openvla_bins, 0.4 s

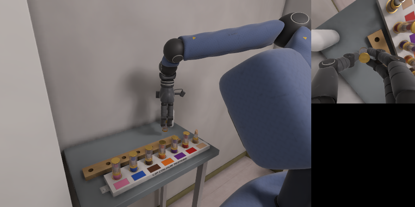R 47 87 826, -2 93 37, 4 37 -93, 15, tips 0 -20 176, 15 19 178, -15 18 178. Base. Camera 469, 2 -93 -37

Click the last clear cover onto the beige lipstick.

183 110 94 124 122 123 1 128 128 128 128 128 128 128 128 128 128 128 128
